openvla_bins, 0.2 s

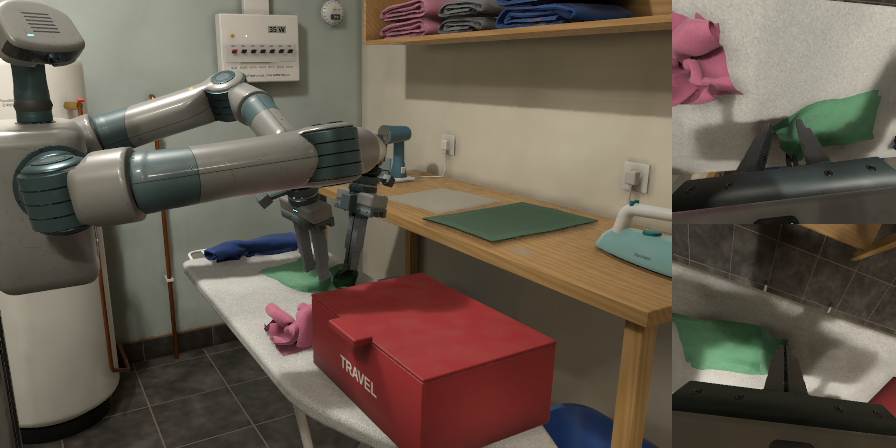R 34 90 1357, -15 98 15, 59 20 -78, 3. L -43 99 1293, 13 89 44, -60 -28 75, 45. Base. Camera 1369, -2 -97 -25

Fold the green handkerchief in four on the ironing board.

130 137 126 131 129 127 8 128 128 128 128 128 128 90 128 128 128
